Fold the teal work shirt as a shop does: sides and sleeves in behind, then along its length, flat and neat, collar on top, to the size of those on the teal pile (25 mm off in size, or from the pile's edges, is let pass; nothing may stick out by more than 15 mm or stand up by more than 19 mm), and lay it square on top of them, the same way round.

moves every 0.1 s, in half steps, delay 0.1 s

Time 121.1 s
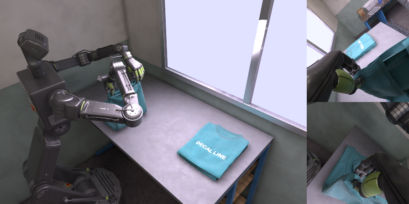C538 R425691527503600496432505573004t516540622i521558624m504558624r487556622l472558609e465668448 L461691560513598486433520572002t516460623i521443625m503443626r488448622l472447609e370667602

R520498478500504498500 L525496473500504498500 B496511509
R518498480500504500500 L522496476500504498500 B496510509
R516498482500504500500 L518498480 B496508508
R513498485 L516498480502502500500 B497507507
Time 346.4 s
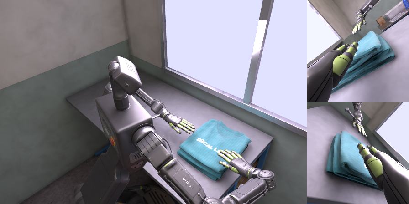C538 R579748423482592535457461581029t555604574i526643597m504653602r483645598l460623585e539706352 L524753495539586466435552556030t555396575i527357597m504346602r482353596l461379588e438699574

R483526470504484504500 L486512483507494507500
R485528473504486504500 L488516485507494507500
R488532483502490504500 L491520489503494506500
R493536491500494502500 L493528495
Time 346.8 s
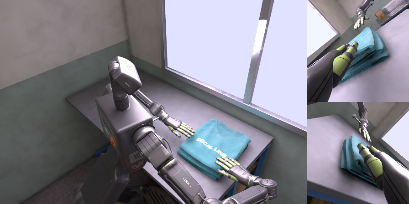C538 R576755416475590537449456574029t555604574i526643597m504653602r483645598l460623585e538707352 L522756492535589472430545555030t555396575i527357597m504346602r482353596l461379588e438704573

R496536498 L496534498
R498536500 L498534500
R498532500 L498532502502500500500
R498526500 L498526502
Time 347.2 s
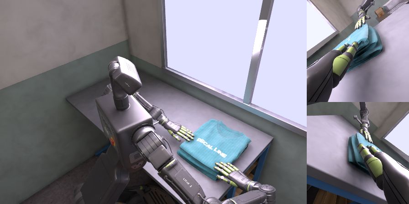C538 R575763416474589536448455573029t555604574i526643597m504653602r483645598l460623585e538712355 L521763491535590472429544554030t555396575i527357597m504346602r482353596l461379588e437709571

R498518500 L498520500
R498512500 L496516500500500500500m500501501
Ri501499502m500499501 Lm500502502r500501501
Ri501498503r500499501 Lm501503503
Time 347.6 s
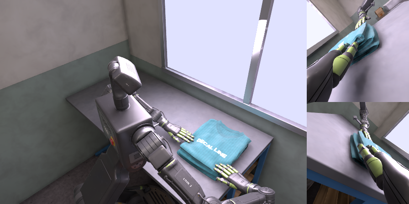C538 R575767416473589537448454572031t555604574i526645594m504655600r482646596l460623585e539714357 L521767491536589472430546554032t555396575i526354594m504344599r482352594l461379588e436712569

Rm500498503 Li501503504m501504504r501503502
Ri501496504l501499501 Li501504505m501504505r501505505
Ri501496505r500498502 Lm501505505r501506505
Ri502496505m501497503 Li501505505m501505506r501505506
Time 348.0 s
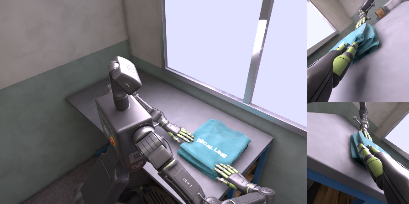C538 R575767416473589537448454572031t555604574i526645595m504655601r482646596l460623585e538714357 L522766491537589472430546554032t555396575i526355595m504345600r482354595l461379588e436712569

Rr500498503
Ri501495505 Li501505505r501505506
Ri501495505m500497503l500499500 Lm500505505
Li501504505r500505505
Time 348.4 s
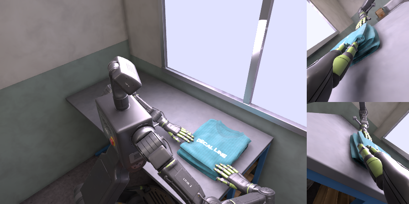C538 R575767416473589537448454572030t555604574i527644596m505654601r483645597l461623585e538714357 L522766491537589472430546554030t555396575i526356596m504346601r482355596l461379588e436712569

Rl499500500 Ll500501501
Rm500498503r500498502l499500501 Li502504505m501504505r500504505l499498497
hold
Ri501495505 Li502505505
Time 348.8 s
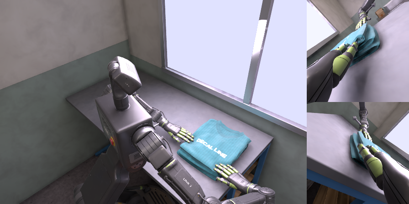C538 R575767416473589537448454572030t555604574i527644596m504654602r483645598l460623585e538714357 L522766491537588472430547554030t555396575i526356596m504346601r482355597l461380589e436712569

Lr501505505
R498496500i501495505m500497503r499498502 L496500500
R498486500l500500499 L496490500l500498497
R498474498i501496505 L494476501
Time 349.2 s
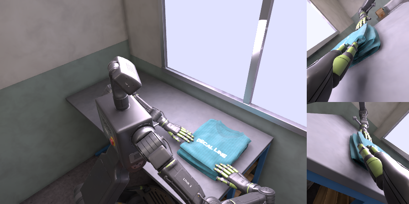C538 R575766416473589537448454572029t555604574i527642597m504652603r482644598l460622586e538714357 L522765491537589472430546554028t555396575i527358598m505348603r483357599l460379588e436712569

R498462500r500499500 L496462500i501502502r500502503
R498452502i500499501m500501499r500501499 L498454502m500500501r500500501
R502444502i499503497m500502498r501502498e504470483 L496454504500500500500i499497497m499497497r499497498
R513442509500504500500i499504496m500502498 L495462513493504493500m499497496r499497496
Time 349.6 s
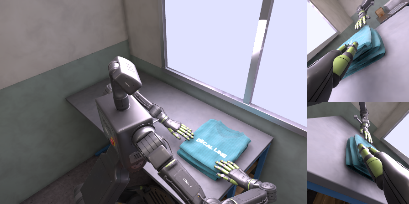C538 R575759416474590536448456573026t555604574i528639601m504651604r482643599l460622585e538710354 L521759491535590473429545555026t555396575i528360601m505350606r483359601l461380588e437707571

R526444517500508500500 L496470524488506485500i499497497
R535452525500512500500i500501498m500501499 L496476537486508481500r500500499
R539460530500514500500 L496482541484508480500r500501500
R542470534500514500500 L498486538484508482500r500497496
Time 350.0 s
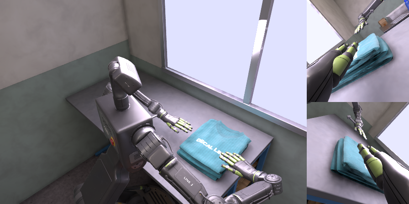C538 R582747420476590537453456577029t555604574i527643597m504653602r483645598l460623585e541707355 L521751497543583463437556554029t555396575i527357597m504347602r482359602l461380588e432701574

R540480534500512498500 L500486536486508483500
R540486534502512498500 L504486536486506485500
R542488536502512500500 L504488536487506487500
R544488538500512500500 L504488536487506487500
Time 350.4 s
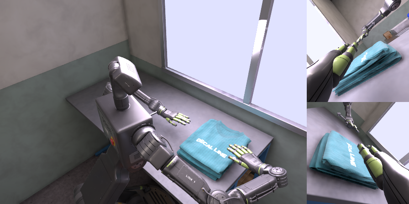C538 R592743427480589540461455580030t555604574i527643597m504654602r483645598l460623585e546708361 L522748504550572452448569550029t555396575i527357597m504347602r483358602l461380588e429698575

R544490540500514498500 L506490538489506487500
R540492538500512498500 L505494534489506489500
R533494533500510500500 L505494528491504491500
R525496526500508500500 L504496520493502493500e512498501
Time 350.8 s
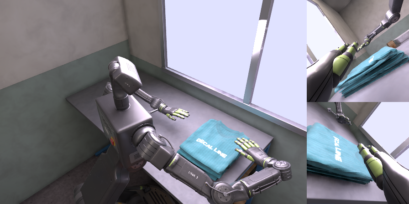C538 R602741436484590541468456584030t555604574i527643597m504654602r483645598l460623585e551709370 L523747512553563444456578546029t555396575i527357597m504347602r483358602l461379588e429697575

R518496518500506498500 L503498514495502494500e512498501
R509498511 L503498508
hold
hold
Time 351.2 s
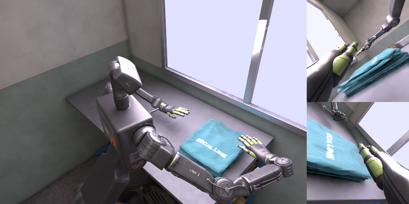C538 R605741440485590542471456585030t555604574i527643597m504654602r483645598l460623585e553709375 L524746514554560441459580544029t555396575i527357597m504347602r483358602l461379588e431697575

R493492493500502500500 L494492499
R489486489 L492484499502498502500
R482478484 L490476499505496506500
R476472480e486486461 L488472499507496507500
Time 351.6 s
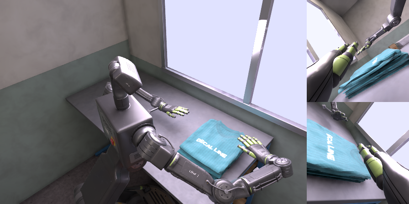C538 R604739438486590542472456585030t555604574i527643597m504654602r483645598l460623585e552708373 L524744514554561442458579544029t555396575i527357597m504347602r483358601l461379588e430696576

R471468475500502500500e481484452 L484464498509494507500
R467464471 L479458496509492509500
R465460469500502500500 L479456496509492511500
R465458467 L480454498509494511500l500501501
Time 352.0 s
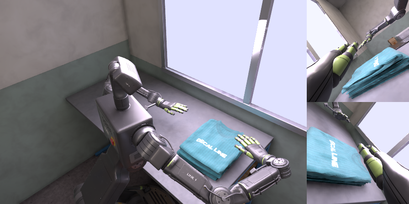C538 R598732432486590542473456586030t555604574i527643597m504654602r483645598l460623585e548706363 L520737514553568450450573547029t555396575i527357597m504347602r483358601l461379588e423690577

R465460469500502500500 L480456500509494511500l499498497
R467462469 L482456498509494511500
R465462469500502500500 L482456498509494511500
R467460469 L482456498509492509500
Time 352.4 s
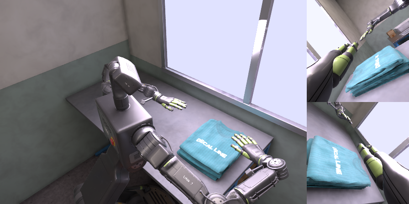C538 R590724425487590542474456586030t555604574i527643597m504654602r483645598l460623585e542700352 L516727514549576458442564550029t555396575i527357597m504347602r483358601l460380588e417681577

R469464473 L482460498507492507500
R476472478502502500500 L486466497505494508500l500498497
R482480484 L490476499503496508500
R487484489 L494482501503498506500
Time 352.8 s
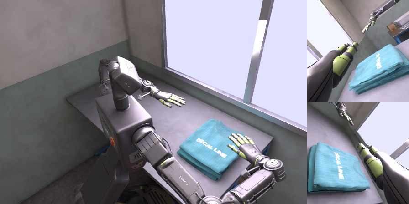C538 R585717420488590543475456586030t555604574i527643597m504654602r483645598l460623585e536691344 L513720514546581465436558550029t555396575i527357597m504347602r483358601l461379588e413672576

R491490495 L496490500502500502500
hold
hold
hold
hold
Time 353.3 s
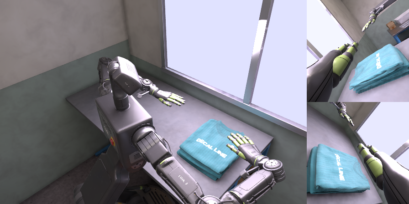C538 R583716419488590543475456586030t555604574i527643597m504654602r483645598l460623585e535687341 L512719514545582466434557550029t555396575i527357597m504347602r483358601l461380588e412668576

hold
R498498502 L498500502
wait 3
Lr500496495
Lt511507504i499504505m500502502
Lt523532520i497512512m500513511r501502502
Lt514562538i495527522m500525518r502516513l503503503
Lt479585544i496527519m500533516r503525517l507507507
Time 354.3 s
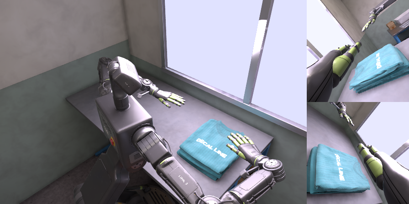C538 R583716419488590543475455586030t555604574i527643597m504654602r483645598l460623585e535688342 L512719514545582466434557550034t567406580i526362603m504351606r483358601l461379588e412668576

Lt441585529m500528511r503526514l510514512
Lt451555511i499513506m500520506l507510508
Lt468528498m500511503r501508502l504506505
Lt488510497i499505502r501505501
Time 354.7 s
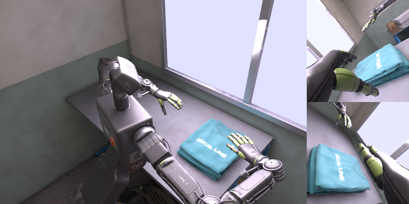C538 R583716419488590543475455586030t555604574i527643597m504654602r483645598l460623585e535688342 L512719514545582466434557550096t528502626i522389622m504388624r487388621l471393601e412668576

Lt493504499
hold
Rt509494503i499496505m500498502
Rt522472517i497488513m500490509r500495505l501499502
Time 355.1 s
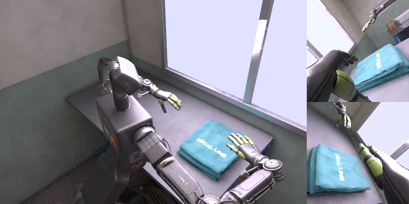C538 R583716419488590543475456586030t555604574i527643597m504654602r483645598l460623585e535688342 L512719514545582466434557550096t515512623i521394624m504393625r487393622l472397603e412668576

Rt517443535i495473522m500476517r502485514l503495507
Rt486418544i496472520m500463519r504474519l507489512
Rt441411532m500467513r504472517l509487512
Rt444440515i499487507m500478506r502483509l508488510
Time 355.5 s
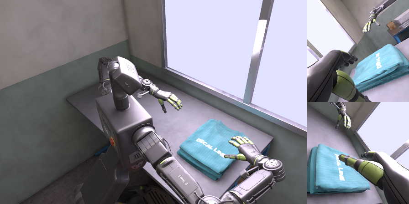C538 R583716419488590543475456586059t573550609i522619618m504628620r485629611l463618592e535688342 L512719514545582466434557550096t515512623i521394624m504393625r488393622l472397603e412668576

Rt467469500r501488504l505492506
Rt489489497
Rt495495498
hold
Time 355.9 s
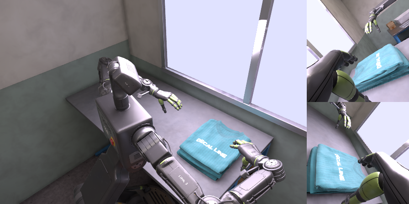C538 R583716419488590543475456586096t519490624i521605625m504607625r487608621l471605602e535688342 L512719514545582466434557550096t515512623i521394624m504393625r488393622l472397603e412668576

hold
hold
hold
hold
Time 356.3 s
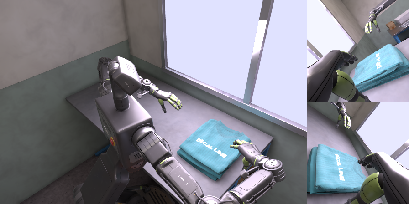C538 R583716419488590543475455586096t516488623i521604625m504607626r487607621l472605602e535688342 L512719514545582466434557550096t515512623i521394624m504393625r488393622l472397603e412668576

hold
hold
hold
hold
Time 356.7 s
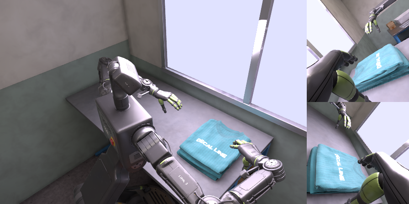C538 R583716419488590543475455586096t515488623i521604625m504607626r487607621l472605602e535688342 L512719514545582466434557550096t515512623i521394624m504393625r488393622l472397603e412668576

hold
hold
hold
hold
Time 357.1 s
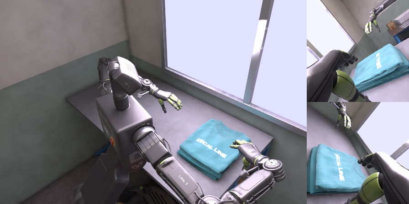C538 R583716419488590543475455586096t515488623i521604625m504607626r487607621l472605602e535688342 L512719514545582466434557550096t515512623i521394624m504393625r488393622l472397603e412668576

done
